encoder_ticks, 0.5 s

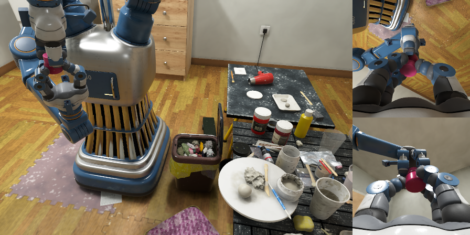R joints 6 112 49 53 -92 -106 65, 530 120 537, 19 13 97, 56 -83 0, 18, tips 0 -19 114, 23 17 114, -15 27 118. L joints 28 60 75 71 -58 97 -105, 538 129 575, -13 -21 -97, 80 56 -23, 13, tips 0 18 113, 15 -14 115, -26 -21 116. Torso joints 13. Camera 984 480 777, -80 -14 -59, -18 98 1
2114,3327,2610,2650,998,838,2788,18,0,-19,114,23,17,114,-15,27,118,2367,2732,2896,2859,1383,3157,851,13,0,18,113,15,-14,115,-26,-21,116,13

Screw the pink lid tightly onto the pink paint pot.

2114,3326,2608,2653,995,838,2793,3,0,-3,103,15,6,109,-15,5,108,2365,2732,2896,2858,1382,3156,847,17,0,21,114,15,-17,115,-26,-23,116,13
